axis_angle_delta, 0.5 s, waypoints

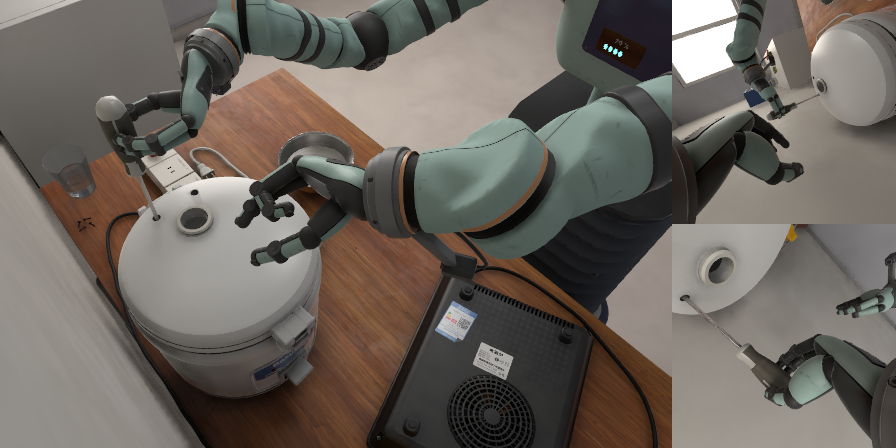R 741 -267 394, 96 -26 -8, 26 97 -2, 23, tips 13 20 104, 20 56 106, 4 56 105. L 723 -46 427, 85 -25 -47, 28 96 0, 15, tips 13 -20 104, 13 -59 105, 5 -37 62. Camera 834 185 778, -39 -45 -80, -76 65 1

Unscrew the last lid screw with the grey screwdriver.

right position: 0.0 -0.3 -0.2; rotation: 0.00 0.02 1.00 21.4; gripper: 0.8; thumb: 0.4 1.8 -0.5; index: -0.1 -1.0 -0.3; middle: 0.0 -0.7 -0.2
left position: 0.1 0.0 0.0; rotation: 0.65 0.75 0.10 0.1; gripper: 1.5; thumb: 0.0 0.0 0.0; index: 0.0 0.0 0.0; middle: 0.0 0.0 0.0
